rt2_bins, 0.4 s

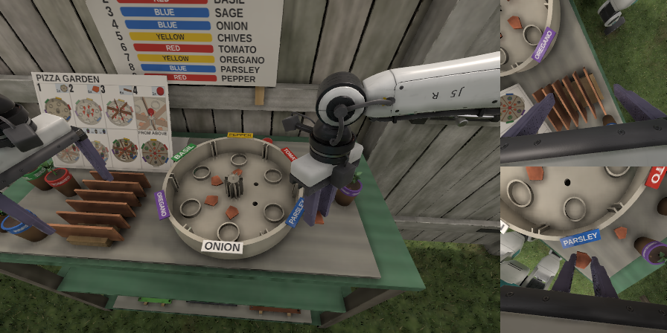R 372 -173 127, -13 -7 -99, 46 -89 0, 32. L 427 327 169, 0 0 -100, -90 44 0, 128. Base. Head -5 46. Camera 150 -7 523, 69 -6 -72, -9 -100 0

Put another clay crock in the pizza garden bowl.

0 175 181 130 128 128 135 255 128 128 128 128 128 128 0 128 128 128 128 128
